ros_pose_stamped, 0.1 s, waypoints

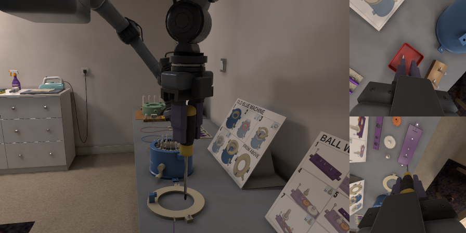R 313 -312 322, 0 1 -100, -84 -54 0, 30. L 439 445 89, 20 -32 -92, -86 -51 -1, 16. Base. Camera 207 -793 473, 16 96 -23, 99 -17 1
right_pose: {position: {x: 0.3134, y: -0.3123, z: 0.3217}, orientation: {x: -0.877, y: 0.481, z: 0.003, w: 0.001}}
right_gripper: {position: 0.0299}
left_pose: {position: {x: 0.4392, y: 0.4445, z: 0.0888}, orientation: {x: 0.853, y: -0.485, z: 0.171, w: 0.092}}
left_gripper: {position: 0.0156}
base: {forward: 0.0000, left: 0.0000, turn_left: 0.000}

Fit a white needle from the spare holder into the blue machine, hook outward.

right_pose: {position: {x: 0.3134, y: -0.3126, z: 0.3216}, orientation: {x: -0.877, y: 0.481, z: 0.003, w: 0.001}}
right_gripper: {position: 0.0000}
left_pose: {position: {x: 0.3547, y: 0.4029, z: 0.0966}, orientation: {x: 0.816, y: -0.576, z: 0.043, w: 0.023}}
base: {forward: -0.0001, left: 0.0002, turn_left: 0.000}
